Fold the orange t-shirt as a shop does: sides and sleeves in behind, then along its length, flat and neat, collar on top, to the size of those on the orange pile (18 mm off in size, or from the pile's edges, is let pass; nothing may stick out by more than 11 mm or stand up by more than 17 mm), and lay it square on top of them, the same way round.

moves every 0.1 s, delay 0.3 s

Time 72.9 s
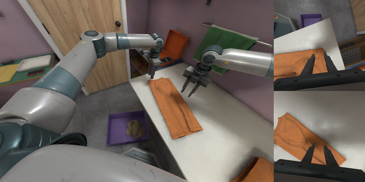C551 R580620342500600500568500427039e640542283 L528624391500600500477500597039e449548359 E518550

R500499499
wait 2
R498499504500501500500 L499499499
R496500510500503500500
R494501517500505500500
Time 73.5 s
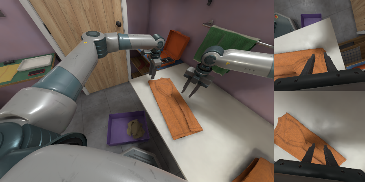C550 R581620342500600500567500426039e640541282 L529625390500600500477500597039e450548359 E518550

R493501521500506500500
R492502525500507500500
R491502528500507500500
R490502532501508500500
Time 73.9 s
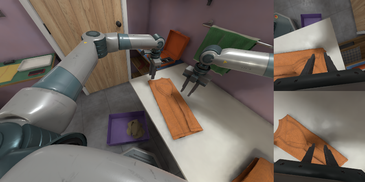C550 R580620345500600500565500424039e639541284 L529625390500600500477500597039e450548359 E518550

R490502535501509499500
R489502538501510499500
R489502539501511499500
R489503540501511500500
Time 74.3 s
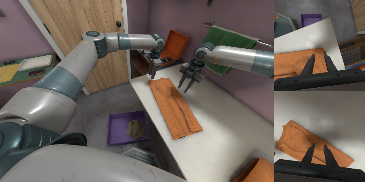C551 R577621354499600499559500419039e634542290 L529625390500600500477500597039e450548359 E518550

R488503541501511500500
R488503541501511500500
R488502541501511500500
R489502539501511500500
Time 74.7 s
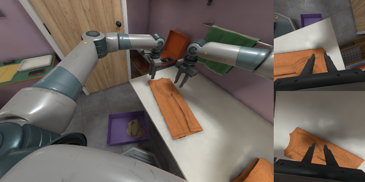C551 R574622367500600500549500413039e625544298 L529625390500600500477500597039e450548359 E518550

R489503538501510500500
R490503535501509499500
R490502533501509499500
R492501530501508499500
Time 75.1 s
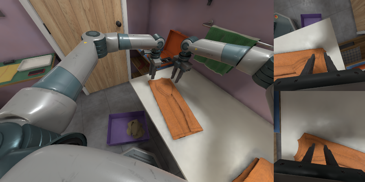C551 R571623380500600499538500408039e615546305 L529625390500600500477500597039e450548359 E518550

R493501527501507500500
R494501523501506500500
R495501518500505500500
R496500512
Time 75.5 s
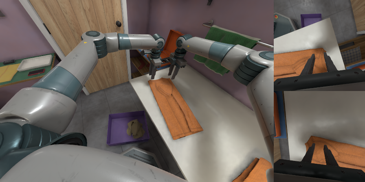C551 R568624390500600500529500404039e603548312 L529625390500600500477500597039e450548359 E518550

hold
hold
R500499499
hold
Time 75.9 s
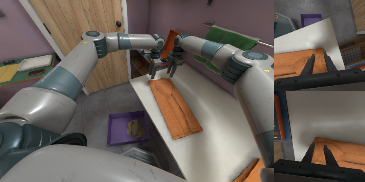C551 R566625396500600499524499403039e594549316 L529625390500600500477500597039e450548359 E518550

hold
hold
hold
R499498498
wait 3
R500499498
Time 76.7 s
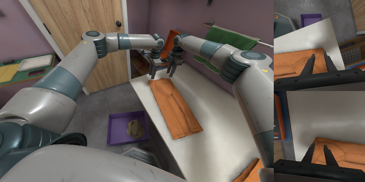C551 R566625397500600499524499403039e593550316 L529625390500600500477500597039e450548359 E518550

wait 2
R500501498 L500501499
R500504499 L500504499
R501507499501501500500 L500507499
R502510499 L499510499
R502512499 L499512499
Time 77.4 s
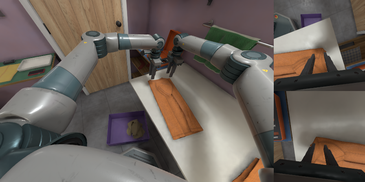C551 R566625397500600499524499403039e593549316 L529625390500600500477500597039e450548359 E518550

R502513499 L499513499
R502514499 L500514500
R502515499 L500515500
R503516499 L500515500
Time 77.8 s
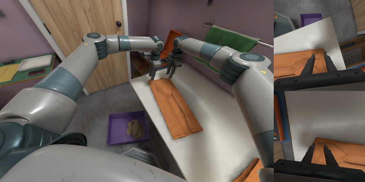C551 R566628397500600500523500403039e594551316 L529628390500600500477500597039e450550359 E518550

R503515499 L499515499
R502514499 L499514499500499500500
R502512499 L499512499
R501510499 L499510500
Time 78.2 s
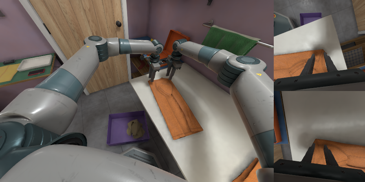C551 R567634397500600500523500403039e594554316 L529633390500600500477500597039e450553359 E518550

R501508499 L500508499
L500505499
R500502499
hold
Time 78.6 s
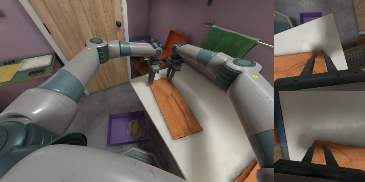C551 R568638397500600500523500403039e593557316 L528637391500600500476500597039e450555359 E518550

hold
hold
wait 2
L499499499
hold
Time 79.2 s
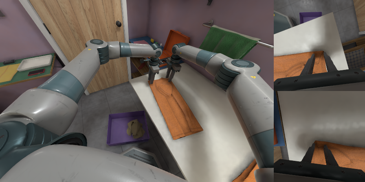C551 R568639397500600500523500403039e593558316 L528639391500600500476500597039e451556359 E518550

hold
R500499498 L499500498
R500501498 L499502498
R500502498 L499503499
R500503498 L500504499
R500503499 L500504499
R500503499 L500504499
R500503499 L500504499
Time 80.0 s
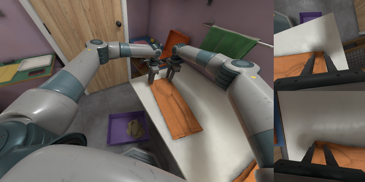C551 R568639397500600500523500403039e593558316 L528639390500600500476500597039e450557359 E518550

R500503498 L500504499
R500504498 L500504499
R500504498 L500505499
R500504499
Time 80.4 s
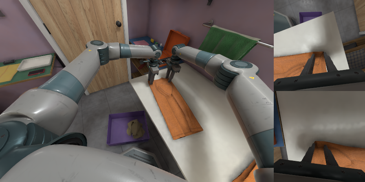C551 R568640397500600500523500403039e592559316 L528641390500600500476500597039e450558359 E518550

L500503499
hold
hold
hold
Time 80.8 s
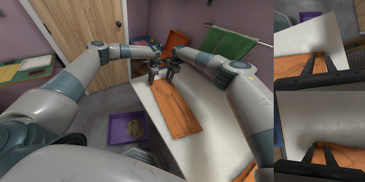C550 R568641398500600500523500403039e592559317 L528641391500600500476500597039e451558359 E518550

hold
R500503498501500500496 L500503498501500500496
R500503497
R501502496501500500493 L500503497501500500493
R501503496 L500503497
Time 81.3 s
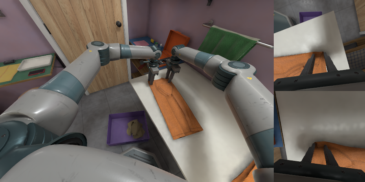C550 R568641398500600500523500403039e591560317 L528641391500600500476500597039e451558359 E518550

R501503496500500500497 L500503496500500500497
R501503495 L500503496
R501503495500500500496 L500503496500500500496
R501502495 L500503495
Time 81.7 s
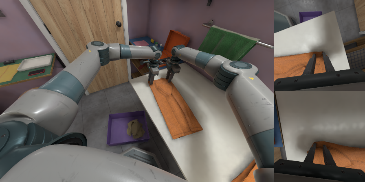C550 R568641397500600501523500403030e593559316 L528641390500600500476500597030e451558359 E518550

R501503495500500501496 L500503496500500500496
R501503495 L500503495
R501503495500500501496 L500503496500500500496
R501503495 L501503495
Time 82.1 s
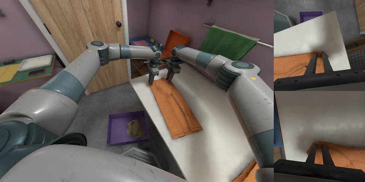C550 R568641396501600500523500403023e594559316 L528641389500600500476500597023e450558359 E518550

R501503495500500500496 L501503496501500500496
R501503495 L501503495
R501503495500500500497 L500504496500500500497
R501503495 L500504495
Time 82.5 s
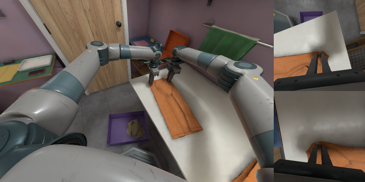C550 R569641395500600500523500403015e596559315 L529641389500600500476500597015e450558359 E518550

R501503495500500500497 L500503496500500500497
L500503496
R501503496 L500503497
hold
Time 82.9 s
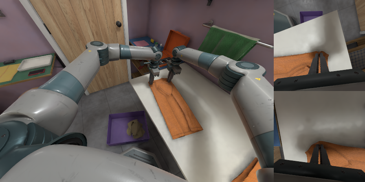C550 R569641395500600501524501403007e597559315 L529641388500600500476500597007e450558359 E518550

hold
L500504498500500500490
hold
L499503498
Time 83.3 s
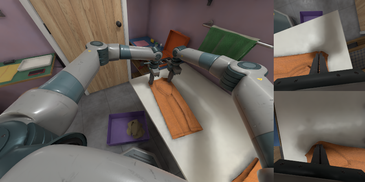C550 R569641394500600501524501403003e598558314 L529641387500600501476500597003e450558359 E518550

hold
hold
hold
L500504498
hold
hold
L499503498
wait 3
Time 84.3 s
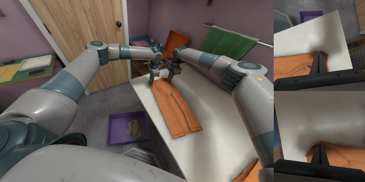C550 R569641394500600501524501403003e598558314 L529641387500600501476499597003e450558359 E518550

L500504498
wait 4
R501504498
L499503498
hold
R501503497
L500504499
hold
hold
hold
L499503498
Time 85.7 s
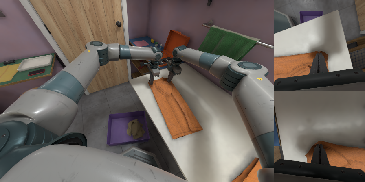C550 R569641394500600501524501403003e598558314 L529641387500600501476499597003e450558359 E518550

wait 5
L500504499
hold
hold
L499503498
hold
R500504498
hold
R500503498 L500504499
hold
hold
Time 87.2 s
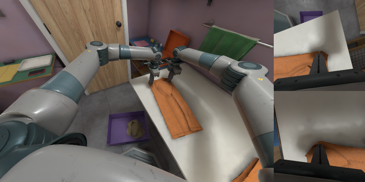C550 R569641394500600501524501403003e598558314 L529641387501600501476499597003e450558359 E518550

hold
L499503498
hold
hold
hold
L500504499
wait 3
L499503498
hold
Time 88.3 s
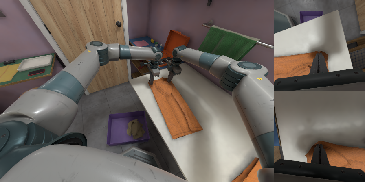C550 R569641394500600501524501403003e598558315 L529641387500600501476499597003e450559359 E518550

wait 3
R500501498 L500500499499500501500
R501498498 L500497498
R501494498500501501500 L500493498
R501489497 L500488498
R500484496 L499484497501500501500
R500481496501500500500 L500481496
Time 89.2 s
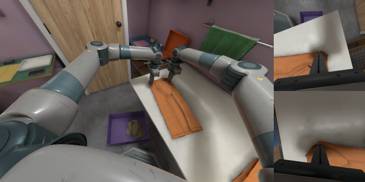C550 R569641394500600501524500403003e598558314 L529641387500600500476500597003e450558359 E518550

R500480495 L500480495
R501481494502500500500 L500480495501500500500
R501483494 L500481494501500500500
R501484494501500501500 L501483494
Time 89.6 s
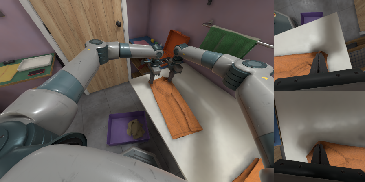C551 R569638393500600501523501403003e600556313 L529637386499600500477499597003e450556359 E518550

R501486494 L501485494
R501489494 L501488495501500500500
R500493496 L500492496
hold
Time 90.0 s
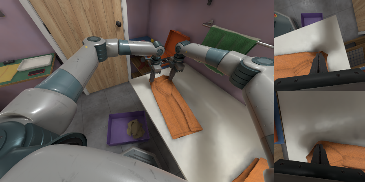C551 R569632391500600503523503403003e603553312 L529632384499600502477498597003e449553359 E518550

hold
hold
L500499499
hold
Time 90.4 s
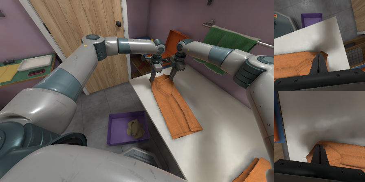C551 R569630390499600502523503403003e605551311 L529629383499600502477497597003e448551359 E518550

R500498498501500500500
R500495498 L500495498
R501489496502499500500 L501489496501499500500
R501484494 L502483493502499500500
R502480491502499500500 L502480491e504488500
R502479488 L503478488502500501500e502485499
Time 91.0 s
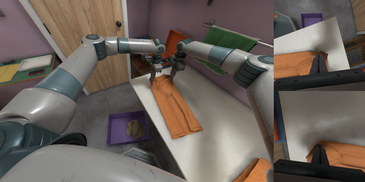C551 R569629390499600503523503403003e605551311 L529629383499600502477498597003e448551359 E518550

R503479485502500500500 L503477485e503485499
R503477482 L504476481501500501500e504486499
R504476479502500500500 L504474478502500500500e503485499
R505475476 L505473474
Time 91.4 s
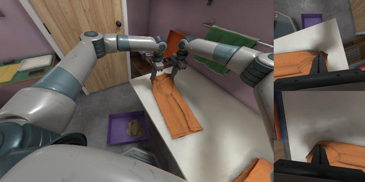C551 R570624388499600505524505403003e609548309 L530623381499600504476496597003e448547359 E518550

R506475473502500501500 L506473472502500500500
R506475470 L507473469502500501500
R507476467502500501500 L508475466
R507478465502500501500 L508476463502500501500
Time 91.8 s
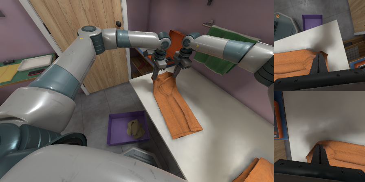C551 R571617383499600507524507403003e615543305 L531616375499600506476494597003e448542358 E518550

R508480463 L508479461502500501500
R508482462502500501500 L508481460
R508484462 L508483461502500501500e515485496
R508487463 L508486462e515486496
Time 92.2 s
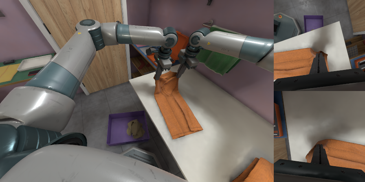C551 R573610373498600509524510403003e624538298 L534608365498600508476491597003e450537358 E518550

R507489465501500500500 L508488463502500501500
R507491468501500500500 L507491465
R506494470501500500500 L506493468
R505496473501500501500 L505495472501500500500
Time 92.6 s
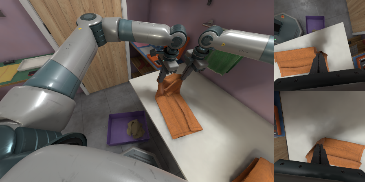C550 R576605362497599512524512404003e633535289 L537602354497599511476489596003e454532357 E518550

R504497477 L504496476
R502497483 L503497482
R501498489500500500500
L500499495
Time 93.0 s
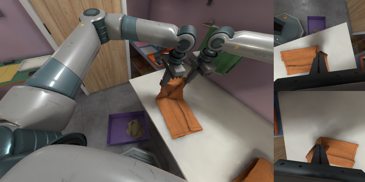C550 R578603352497599513524513404003e639534283 L539600343496599512476487596003e459529356 E518550

hold
hold
L499499499501500500500
hold
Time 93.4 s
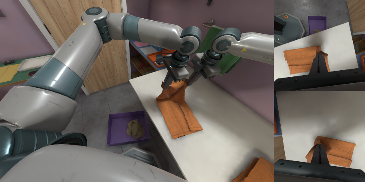C550 R579603348497599514524514404003e641534279 L540599339496599513476487596003e461528355 E518550

R499498500
R498498500
hold
R498499500
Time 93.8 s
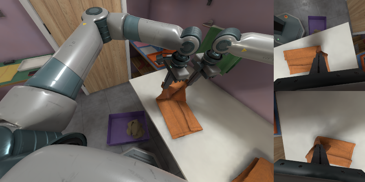C550 R579603348497599513524514404003e642534279 L540600339496599513477486596003e462528355 E518550

hold
hold
hold
hold
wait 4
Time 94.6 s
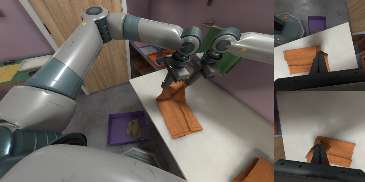C550 R579602348497599513524514404003e641534280 L540600339496599513477486596003e462528355 E518550

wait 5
R496496497 L495499500
R493493494 L492499500
R490490492501500500500e498491500 L488499501
R488488490e498491500 L486499501
R486486489 L485498501
R485486489 L484498502
R485485491 L483499503
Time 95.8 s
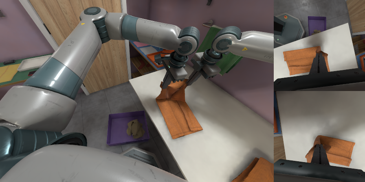C550 R577601347497599514524514404003e641533280 L538600339496599513477486596003e460528355 E518550

R485486492 L483499505
R485487495 L484500508
R486488499 L485500510
R487490504499500500500 L487501513
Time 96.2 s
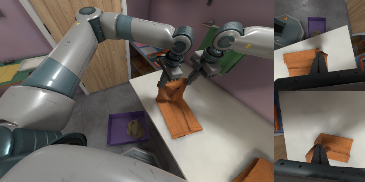C550 R573597344497599514524515404003e640530280 L533599340497599513477486596003e455528356 E518550

R490492509 L489501516
R492494515 L491502518499499499500
R493496519499500500500 L493502520
R495498521 L495503521
